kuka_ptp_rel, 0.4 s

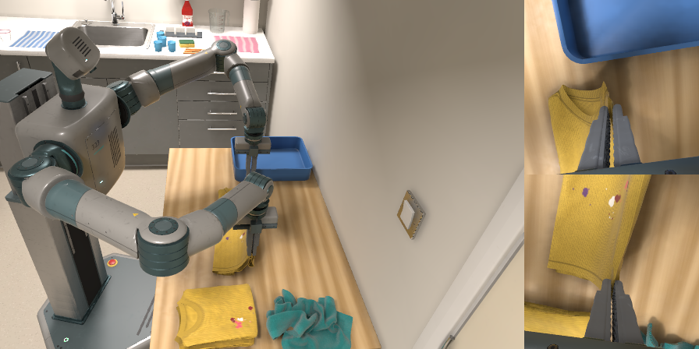R joints 97 27 -101 97 -85 81 -37, 621 -105 876, 0 0 -100, 96 28 0, 3. L joints 111 48 -120 115 -83 71 -12, 547 273 877, 0 0 -100, 96 28 0, 6. Torso joints 631. Base. Camera 704 -914 1798, -7 79 -61, 98 16 8

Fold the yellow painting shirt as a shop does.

R: PTP_REL {A1 -0.77, A2 0.64, A3 -0.52, A4 0.98, A5 -0.89, A6 -0.76, A7 2.42}
R: GRIP(0.0)
L: PTP_REL {A1 -1.13, A2 -0.26, A3 -0.20, A4 0.93, A5 -1.32, A6 -0.90, A7 -0.48}
L: GRIP(3.8)
